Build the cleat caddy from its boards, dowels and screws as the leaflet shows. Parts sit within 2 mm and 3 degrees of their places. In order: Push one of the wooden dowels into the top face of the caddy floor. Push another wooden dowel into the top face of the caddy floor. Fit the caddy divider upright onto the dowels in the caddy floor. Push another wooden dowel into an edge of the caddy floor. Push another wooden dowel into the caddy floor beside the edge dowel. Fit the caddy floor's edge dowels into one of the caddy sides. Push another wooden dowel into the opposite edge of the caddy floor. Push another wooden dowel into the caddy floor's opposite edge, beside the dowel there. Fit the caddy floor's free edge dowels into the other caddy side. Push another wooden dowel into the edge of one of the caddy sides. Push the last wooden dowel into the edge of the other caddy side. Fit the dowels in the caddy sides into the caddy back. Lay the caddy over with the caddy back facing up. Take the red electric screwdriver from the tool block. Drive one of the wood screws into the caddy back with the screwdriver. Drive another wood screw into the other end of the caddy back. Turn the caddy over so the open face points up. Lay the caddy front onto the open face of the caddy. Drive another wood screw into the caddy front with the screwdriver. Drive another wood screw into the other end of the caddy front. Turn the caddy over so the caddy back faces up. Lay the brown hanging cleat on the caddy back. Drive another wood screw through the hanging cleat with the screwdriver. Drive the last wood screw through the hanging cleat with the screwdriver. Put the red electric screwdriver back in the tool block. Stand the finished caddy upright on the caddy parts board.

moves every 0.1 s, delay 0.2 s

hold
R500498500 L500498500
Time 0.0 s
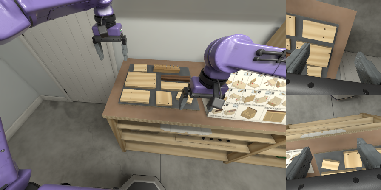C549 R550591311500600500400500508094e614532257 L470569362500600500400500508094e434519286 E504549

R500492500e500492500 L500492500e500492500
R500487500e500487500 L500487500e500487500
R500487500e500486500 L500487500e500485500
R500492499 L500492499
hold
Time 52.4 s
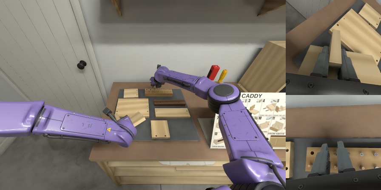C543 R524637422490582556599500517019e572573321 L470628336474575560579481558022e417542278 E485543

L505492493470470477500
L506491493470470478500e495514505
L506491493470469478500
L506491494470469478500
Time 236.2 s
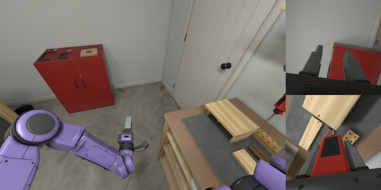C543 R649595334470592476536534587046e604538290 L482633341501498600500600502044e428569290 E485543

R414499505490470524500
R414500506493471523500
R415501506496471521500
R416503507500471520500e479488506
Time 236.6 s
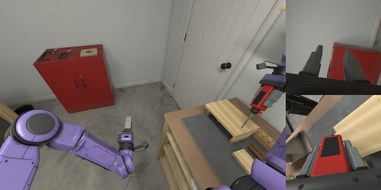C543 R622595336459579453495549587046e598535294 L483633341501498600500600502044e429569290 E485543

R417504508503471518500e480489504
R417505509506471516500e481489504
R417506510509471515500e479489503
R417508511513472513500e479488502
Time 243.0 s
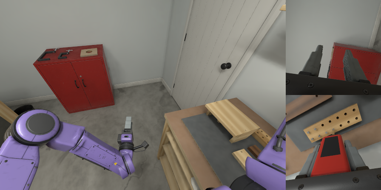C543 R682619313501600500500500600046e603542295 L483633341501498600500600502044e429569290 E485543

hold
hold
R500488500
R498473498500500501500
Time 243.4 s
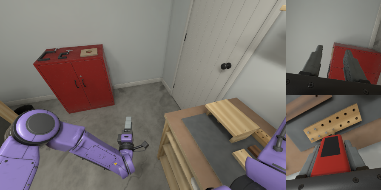C543 R682619313501600500499500600046e603542295 L483633341501498600500600502044e429569290 E485543

R487460488498495502500
R470454476497489504500
R450455473496474506500e461460494
R435456479496460508500e451457493
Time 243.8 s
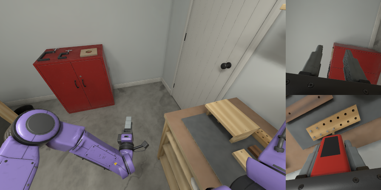C543 R679610310499600499495501600046e599536293 L482633341501498600500600502044e428569290 E485543

R427459493498448508500e443458491
R424462506500443506500
R426464519503441503500
R430466528505441500500
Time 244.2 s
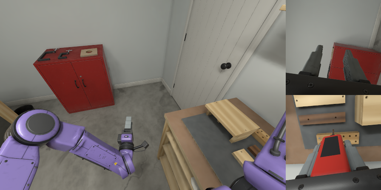C543 R658597307494600495449501586046e582522291 L482633341501498600500600502044e429569290 E485543

R439470535506445497500
R449476539506452496500e459484484
R464487535505466497500e473493492
R477497528503480498500
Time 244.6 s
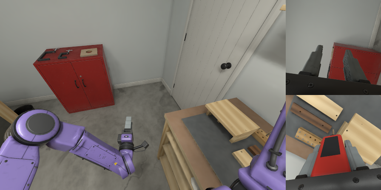C543 R639588317499600498409500542046e565514285 L483633342500498600500600502044e429569290 E485543

R488502517
hold
R498499503
hold
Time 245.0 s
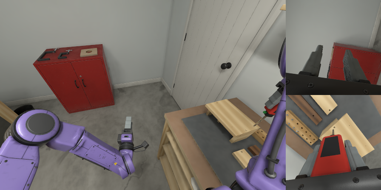C543 R633587324500600500403500526046e560513284 L482633341501498600500600502044e429569290 E485543

hold
hold
R502494511500499500500
R507488524501498498500
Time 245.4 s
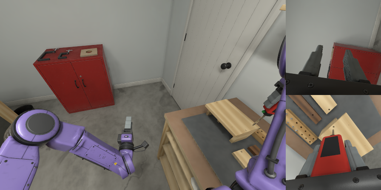C543 R633587324501600500403500526046e561513284 L483633341501498600500600502044e429569290 E485543

R518485542505492491500
R530487553509484484500
R543493551510471478500
R553500539508460477500e521508509
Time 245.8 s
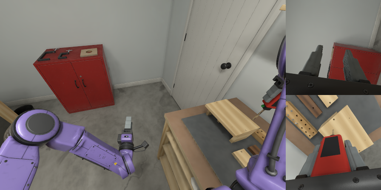C543 R637584334507600504402506519046e563515288 L483633341501498600500600502044e429569290 E485543

R563509517502453481500
R569518496496451487500
R568526474490455496500
R562532458486461504500e569521489
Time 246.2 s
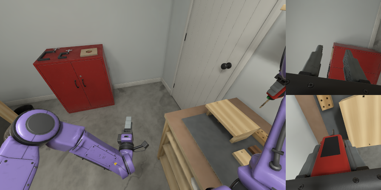C543 R656586343523596515407526475046e574518289 L483633341501498600500600502044e429569290 E485543

R552534444485468510500e563527492
R543534436485474513500e553531497
R532530435489481513500e541527496
R524527440492488510500e528522499
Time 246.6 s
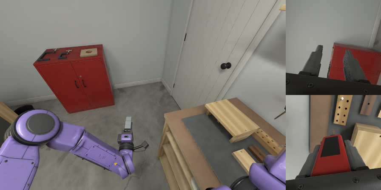C543 R673597328510599507423512438046e594526286 L482633341501498600500600502044e428569290 E485543

R515525455495493506500e517515500
R508523471497497503500e510510502
R503516486
hold
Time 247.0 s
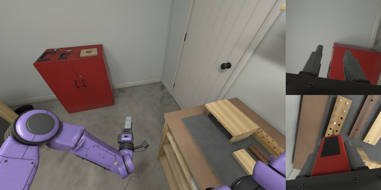C543 R680606312500600501430501429046e602532286 L482633341501498600500600502044e428569290 E485543

hold
hold
hold
hold
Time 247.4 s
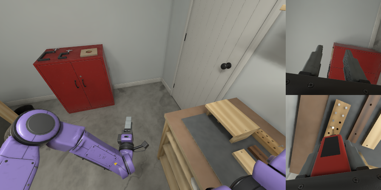C543 R680608311500600500430500429046e603533286 L482633341501498600500600502044e429569290 E485543

hold
R495500495504500497500
R492501490507500494500e481482498
R487503484511499491500e472476499
R484503480513500489500e468475499
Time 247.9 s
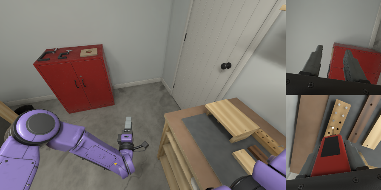C543 R679609310502600503430504429046e600530285 L482633341501498600500600502044e428569290 E485543

R483506479515500487500e468475496
R484508479515500487500e472478493
R486510481513500488500e478483492
R488509483511500490500e484488493
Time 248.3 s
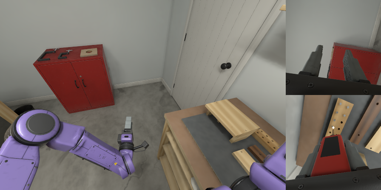C543 R675611304515597519432524431046e591522285 L483633341501498600500600502044e429569290 E485543

R492507489e491494498
R496504494504500496500e495499502
R498502499502500499500e499501504
hold
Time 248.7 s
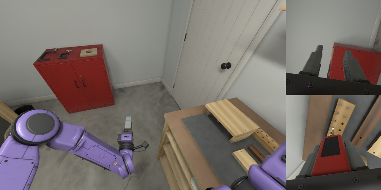C543 R672614300523593528435537434046e587519283 L483633341501498600500600502044e429569290 E485543

hold
hold
hold
hold
hold
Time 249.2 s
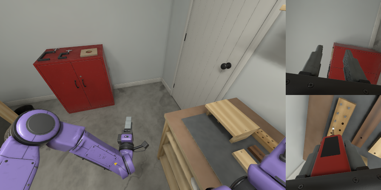C543 R672614300524593529435537434046e587520284 L482633341501498600500600502044e429569290 E485543

R500501500
R501503501
R501505501
R501505502
R501505502500501499500
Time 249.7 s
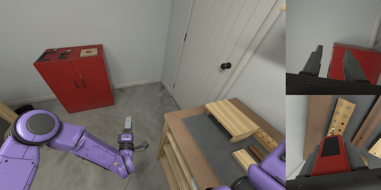C543 R672616301523593529435537434046e588520284 L482633341501498600500600502044e429569290 E485543

R501505502
R501504501
R501503501500500500500
R500502500
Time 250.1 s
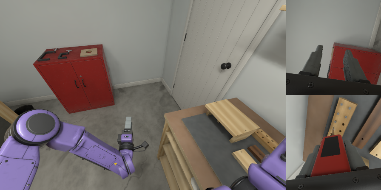C543 R673618301524593529434538435046e588521285 L483633341501498600500600502044e429569290 E485543

hold
hold
hold
hold
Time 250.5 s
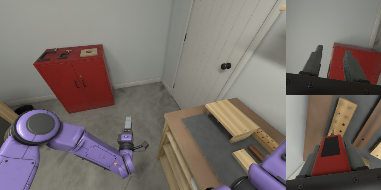C543 R673618302524592529434538435046e589521285 L483633341501498600500600502044e429569290 E485543

R502500503498500502500
R504499506495500504500
R507497509493500506500
R510496512491500507500
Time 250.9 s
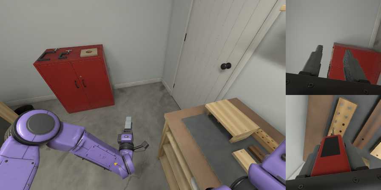C543 R673617302523593528434536434046e589522286 L483633342501498600500600502044e429569290 E485543

R512496514490500508500
R513497516489500509500
R513497516488500509500
R513496516489500509500
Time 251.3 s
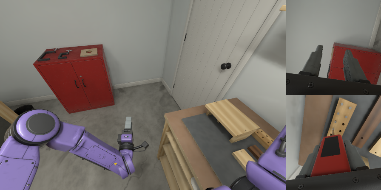C543 R677616306515597518431523431046e593528291 L483633341501498600500600502044e429569290 E485543

R511496514490500508500
R510497511491500507500
R508498509493500506500
R506498507494500504500
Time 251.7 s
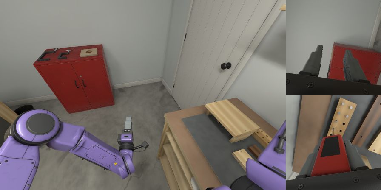C543 R680616311505600506430507429046e599536293 L482633341501498600500600502044e429569290 E485543

hold
R501498502498500501500
R500498500
hold
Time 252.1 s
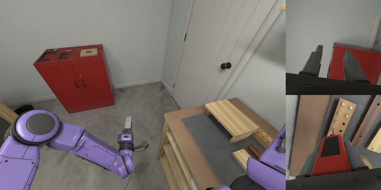C543 R682616313501600500430501429046e602539293 L482633341501498600500600502044e428569290 E485543

hold
hold
R499501500
R499504500
R499506499
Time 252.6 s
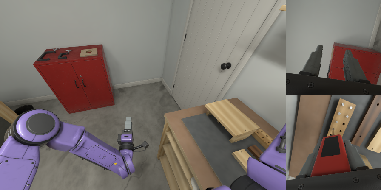C543 R682616313501600500430500429046e603540293 L482633341501498600500600502044e429569290 E485543

R499507499
R500507500
R499506500
hold
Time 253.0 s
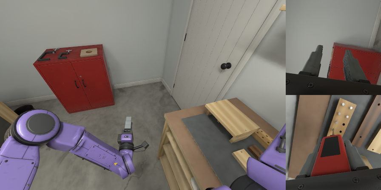C543 R682618313501600500430500429046e603541294 L482633341501498600500600502044e429569290 E485543

hold
hold
hold
hold
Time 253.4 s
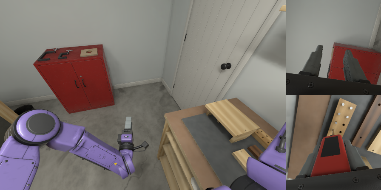C543 R682619313501600500430501429046e604541294 L483633342501498600500600502044e429569290 E485543

hold
hold
hold
hold
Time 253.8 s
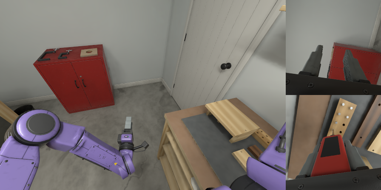C543 R682619313501600500430501429046e603541294 L483633342501498600500600502044e429569290 E485543

hold
hold
hold
hold
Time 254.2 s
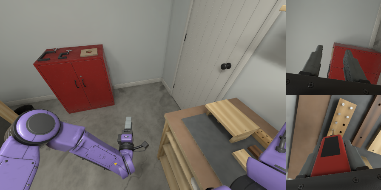C543 R682619313501600500430501429046e603541294 L483633342501498600500600502044e429569290 E485543

hold
hold
hold
hold
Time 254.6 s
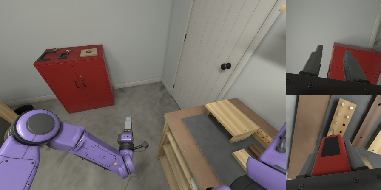C543 R682619313501600500430501429046e603541294 L483633342501498600500600502044e429569290 E485543

hold
hold
hold
hold
